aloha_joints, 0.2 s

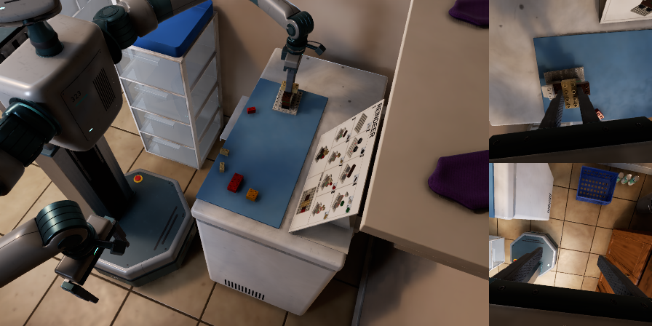R joints 131 78 -112 131 -72 98 -127, 392 -408 1082, 0 0 -100, 0 -100 0, 128. L joints 98 61 -101 93 94 -86 34, 611 449 966, 0 0 -100, 4 -100 0, 30. Torso joints 704. Base. Camera 768 -541 1927, -17 52 -84, 94 34 1
[1.714, 1.061, -1.765, 1.621, 1.634, -1.496, 0.589, 0.24, 2.280, 1.367, -1.960, 2.295, -1.263, 1.710, -2.220, 1.00, 0.704, 0.000, 0.000, 0.000]

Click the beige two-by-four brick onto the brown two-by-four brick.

[1.724, 1.067, -1.756, 1.630, 1.641, -1.514, 0.594, 0.00, 2.284, 1.369, -1.958, 2.297, -1.260, 1.714, -2.219, 1.00, 0.703, 0.000, 0.000, 0.000]
